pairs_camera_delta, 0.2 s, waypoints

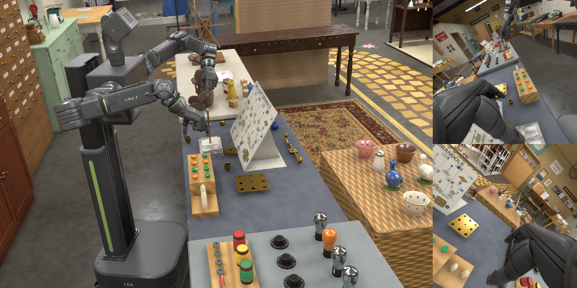R -68 -34 1449, 7 89 45, 100 -7 -3, 45, tips 13 0 105, 13 79 107, 5 36 61, -8 33 55, -18 33 50. L -53 -238 1903, -20 93 32, -36 -37 86, 50, tips 13 5 104, 13 -80 107, 6 -37 62, -8 -34 55, -18 -32 50. Base. Camera 961, -7 -89 -46

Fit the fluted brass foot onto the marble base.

R: position x=-35 y=+51 z=+60 rotation rx=-9.4 ry=-22.6 rz=-13.2 grip=+6 thumb thumb_x=+0 thumb_y=-5 thumb_z=-1 index index_x=+0 index_y=+3 index_z=-1 middle middle_x=+0 middle_y=+0 middle_z=+0 ring ring_x=+0 ring_y=+0 ring_z=+1 little little_x=+0 little_y=+0 little_z=+1 | L: position x=-11 y=-6 z=-20 rotation rx=+0.6 ry=+26.1 rz=-2.9 grip=+1 thumb thumb_x=+0 thumb_y=-1 thumb_z=+0 index index_x=-1 index_y=-3 index_z=-1 middle middle_x=+0 middle_y=+0 middle_z=-1 ring ring_x=+0 ring_y=+0 ring_z=+0 little little_x=+1 little_y=+0 little_z=-1 | base forward=+0 left=+1 turn_left=+0.0
